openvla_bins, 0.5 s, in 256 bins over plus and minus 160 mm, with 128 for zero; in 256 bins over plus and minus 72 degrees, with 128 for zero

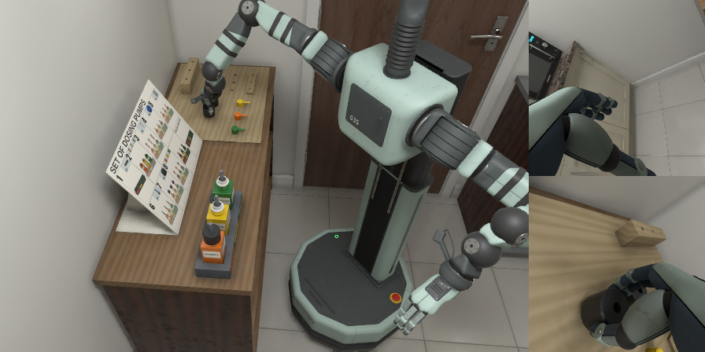R -213 -257 1638, 1 68 73, -38 -67 63, 39, tips 13 14 104, 20 65 105, 5 66 105, -8 34 50. L 327 292 926, 0 69 72, 86 -37 36, 81, tips 13 10 103, 18 -89 104, 3 -89 105, -11 -90 102. Base. Camera 1067, 0 -69 -73

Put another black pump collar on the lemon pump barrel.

128 126 123 128 128 128 81 128 125 129 127 129 129 128 129 128 128 129 129 128 128 128 128 128 128 255 128 128 128 128 128 128 128 128 128 128 128 128 128 128 128
